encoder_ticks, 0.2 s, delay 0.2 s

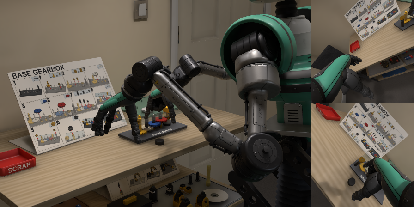R joints 60 12 -72 106 20 -94 68, 447 94 100, 0 1 -100, 99 15 0, 65, tips 15 -8 124, 15 101 125, 6 44 74, -10 40 66, -22 39 60. L joints -21 33 58 134 63 -91 -8, 315 456 174, 0 0 -100, -100 0 0, 96, tips 15 12 123, 21 -106 124, 4 -106 125, -13 -107 122, -28 -104 102. Torso joints 233. Base. Camera -413 1284 580, 57 -77 -28, -80 -59 0
2729,2180,1227,3257,2273,980,2824,65,15,-8,124,15,101,125,6,44,74,-10,40,66,-22,39,60,1804,2423,2711,3574,2769,1010,1961,96,15,12,123,21,-106,124,4,-106,125,-13,-107,122,-28,-104,102,233,0,0,2048

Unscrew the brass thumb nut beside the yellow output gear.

2792,2076,1272,3075,2282,976,2808,36,15,16,125,15,83,126,6,44,75,-10,40,66,-22,39,59,1804,2423,2711,3574,2769,1010,1961,96,15,12,123,21,-106,124,4,-106,125,-13,-107,122,-28,-104,102,233,0,0,2048
